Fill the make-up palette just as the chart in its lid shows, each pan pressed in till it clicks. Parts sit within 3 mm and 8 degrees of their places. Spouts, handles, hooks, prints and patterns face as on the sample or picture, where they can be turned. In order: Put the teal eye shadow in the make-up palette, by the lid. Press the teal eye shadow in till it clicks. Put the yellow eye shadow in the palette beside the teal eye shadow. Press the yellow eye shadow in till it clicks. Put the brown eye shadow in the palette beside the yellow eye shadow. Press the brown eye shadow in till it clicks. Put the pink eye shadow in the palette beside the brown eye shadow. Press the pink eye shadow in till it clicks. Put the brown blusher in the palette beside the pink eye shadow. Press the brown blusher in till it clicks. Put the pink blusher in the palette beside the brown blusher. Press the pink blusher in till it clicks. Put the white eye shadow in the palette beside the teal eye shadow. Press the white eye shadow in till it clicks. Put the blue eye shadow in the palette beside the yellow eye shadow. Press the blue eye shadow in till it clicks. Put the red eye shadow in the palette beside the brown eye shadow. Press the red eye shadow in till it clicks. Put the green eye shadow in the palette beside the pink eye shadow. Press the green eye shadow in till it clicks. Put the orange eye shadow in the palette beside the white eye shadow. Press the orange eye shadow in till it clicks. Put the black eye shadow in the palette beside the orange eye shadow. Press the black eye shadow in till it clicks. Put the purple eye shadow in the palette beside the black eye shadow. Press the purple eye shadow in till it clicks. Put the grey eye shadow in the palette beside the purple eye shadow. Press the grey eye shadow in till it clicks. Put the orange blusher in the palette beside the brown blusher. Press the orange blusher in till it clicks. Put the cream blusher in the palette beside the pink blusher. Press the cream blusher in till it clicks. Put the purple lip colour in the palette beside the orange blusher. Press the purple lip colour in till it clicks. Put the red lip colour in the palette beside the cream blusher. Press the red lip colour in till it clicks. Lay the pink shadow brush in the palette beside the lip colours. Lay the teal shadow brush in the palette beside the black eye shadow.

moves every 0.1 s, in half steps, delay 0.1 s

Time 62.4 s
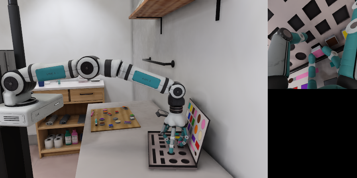C512 R547613467500600500600500494047t500469646i608465634m520525646r480525646l396467637e448523474

R497508496500498500500
R496506498
R496504498
hold
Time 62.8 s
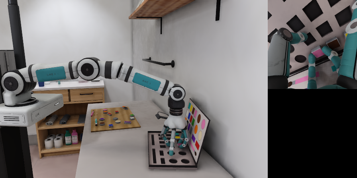C512 R547616466500600499600500495047t500469646i608465634m520525646r480525646l396467637e449524474

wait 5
Rt500499500i501500499m499500500r501500500l497499498
R496500498t500495501i503499497m501504500r499504500l493498495
Rt500493501i504499496m502505500r498505500l492497493
Ri504499497m502506500r498505500l494498494
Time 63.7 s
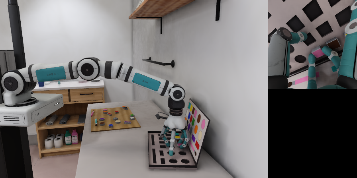C512 R546616466500600499600500495050t500467646i608465634m520526646r480526646l392465634e449524474

Ri503499498r498504500
Rt500498500i504499496m502504500r499502500
R497496501t500501500i503499497m500500501r501499500
R497486501t500505500m498496500r503496500
